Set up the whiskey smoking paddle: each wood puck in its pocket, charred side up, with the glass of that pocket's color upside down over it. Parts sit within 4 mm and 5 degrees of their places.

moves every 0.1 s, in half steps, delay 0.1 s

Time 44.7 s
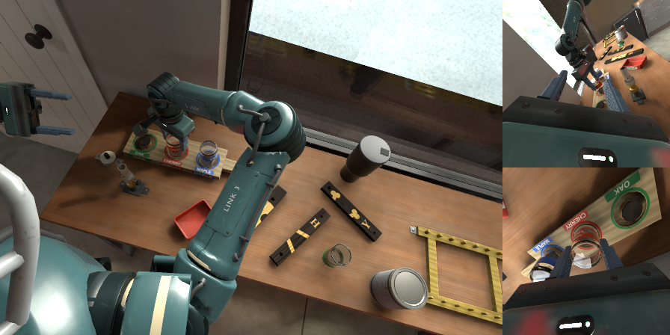C562 R469681353500600500416500555051e523596310 L418643345600500495497576435068e319655287

R500502500
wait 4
R500502500
R500504500
hold
hold
R500504500500498500513
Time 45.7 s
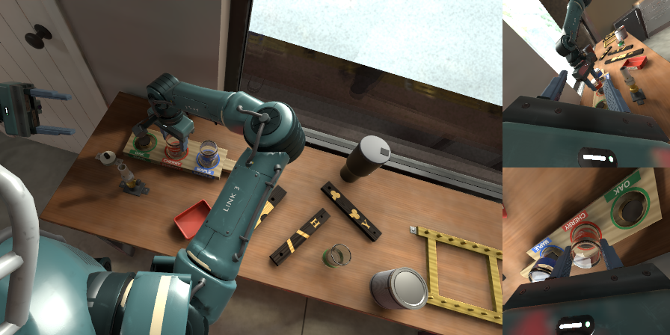C562 R469681354500600500417500555051e523596310 L418643344600500495497576436068e319655287

hold
hold
hold
hold
hold
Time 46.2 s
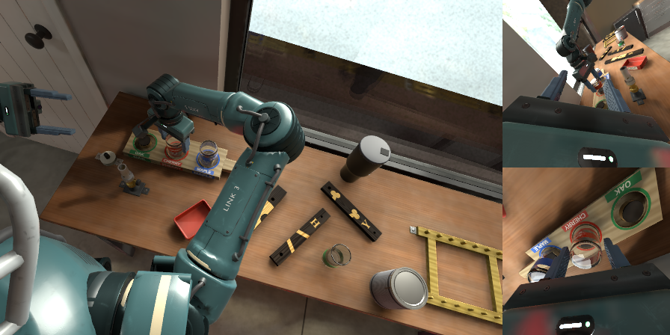C562 R469682354500600500416500554064e523597310 L418643344600500495497576435068e319655287

R500488500
R500468500
R507444494500502500500
R521426487
R540430472500504500514
